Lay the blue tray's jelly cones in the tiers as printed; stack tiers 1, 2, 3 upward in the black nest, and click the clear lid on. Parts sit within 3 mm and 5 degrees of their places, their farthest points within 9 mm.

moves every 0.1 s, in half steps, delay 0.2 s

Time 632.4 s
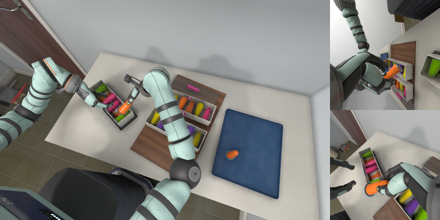C565 R455636326433563461498552586017t513525604i518553605m503556605e505619255 L430628326550580533445499584032t513483604i518438605m504438605e342637317

L446482527e460484500
L463488517
L481492507
L492494503
hold
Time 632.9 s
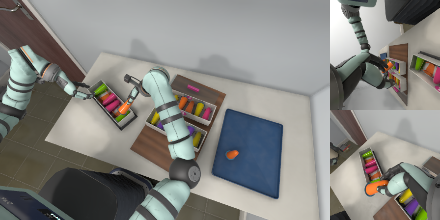C565 R455636327433563461498552586017t513525604i518553605m503556605e505619255 L415625333550580533445500584034t513484604i518437605m504438605e331633317

hold
hold
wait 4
R501492497 L505498497498498501500
R501486497 L511500498494494502500
R500478496 L516504499487490501500
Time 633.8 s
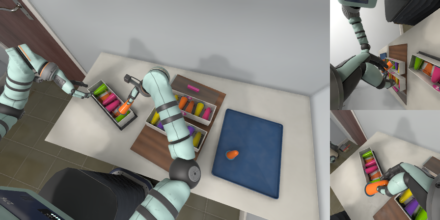C565 R455636327433563461498552586017t513525604i518553605m503556605e505618255 L415625334550580533445499584034t513484604i518437605m504438605e332633317

R501470494503500501500 L523506499481484500500
R506466494506500498500 L529506500477480501500
R511464491509500499500 L532508501473478503500
R519466488512502497500 L534510502472478501500
R520468487515504497500 L537510502472478501500
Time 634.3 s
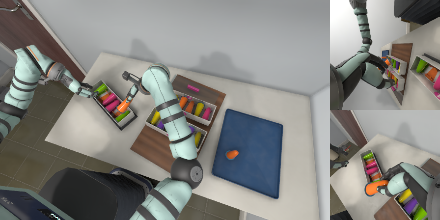C565 R455630326434565463499549587017t513525604i518553605m503556605e508615254 L421627334544586525434512574034t513484604i518437605m504438605e336633318

R522470486517502496500e516506480 L534510502472478501500e532512498
R522470483517502496500e514508481 L534510502472476501500
R521470484517502496500 L534510502471476502500
R521470484517502496500 L533510503471478502500
R522470486517504496500 L533512503473478503500
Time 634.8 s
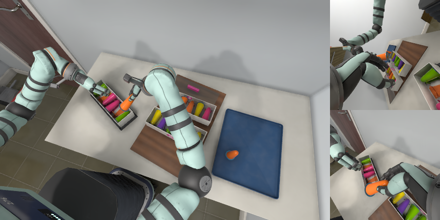C565 R461622323435572475503535593017t513525604i518553605m503556605e513615248 L430631335539592509420528552034t513484604i518437605m504438605e343636317

R521472484517502496500 L534512502473476503500
R521470484517502496500 L533510503472476501500
R521470484517502496500 L533510503472478501500
R522472486517502496500 L533512503472478501500
R522470486517502496500 L533512503472476501500
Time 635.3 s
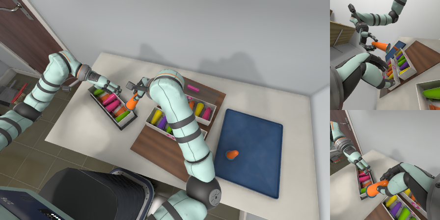C565 R468615320437577489506519598016t513526604i518552605m503556605e518615242 L440635336536593491410537525034t513484604i518437605m504438605e349638317

R521470484517504496500 L533512503472476501500
R521472484517504496500 L532510501472476501500
R519470485517502496500 L530512502472476501500
R519470485517502496500 L533512503472478501500e530510491
R519472485517502496500 L533512503471478502500e530510491
